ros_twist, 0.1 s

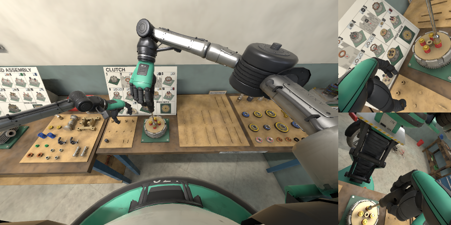R 403 55 277, 0 -1 -100, -96 29 0, 24, tips 15 29 123, 22 68 125, 4 67 125, -12 65 122, -27 67 109. L 446 216 113, -2 0 -100, -80 60 1, 60, tips 15 -9 124, 23 -84 126, 6 -84 125, -10 -41 66, -21 -39 59. Base. Head -3 51. Camera 80 -3 595, 62 -3 -78, -5 -100 0

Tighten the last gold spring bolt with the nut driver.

right_twist: {linear: {x: 0.000, y: 0.000, z: 0.000}, angular: {x: -0.01, y: 0.00, z: -1.92}}
right_gripper: {position: 0.009}
right_thumb: {thumb_x: 0.000, thumb_y: 0.028, thumb_z: -0.016}
right_index: {index_x: 0.004, index_y: -0.019, index_z: -0.009}
right_middle: {middle_x: -0.002, middle_y: -0.019, middle_z: -0.006}
right_ring: {ring_x: 0.000, ring_y: 0.000, ring_z: 0.000}
right_little: {little_x: 0.000, little_y: 0.000, little_z: 0.000}
left_twist: {linear: {x: 0.000, y: 0.000, z: 0.000}, angular: {x: 0.00, y: 0.00, z: 0.00}}
left_gripper: {position: 0.060}
left_thumb: {thumb_x: 0.000, thumb_y: 0.000, thumb_z: 0.000}
left_index: {index_x: 0.000, index_y: 0.000, index_z: 0.000}
left_middle: {middle_x: 0.000, middle_y: 0.000, middle_z: 0.000}
left_ring: {ring_x: 0.000, ring_y: 0.000, ring_z: 0.000}
left_little: {little_x: 0.000, little_y: 0.000, little_z: 0.000}
cmd_vel: {linear: {x: 0.000, y: 0.000}, angular: {z: 0.00}}
head: {pan: 0.00, tilt: 0.00}
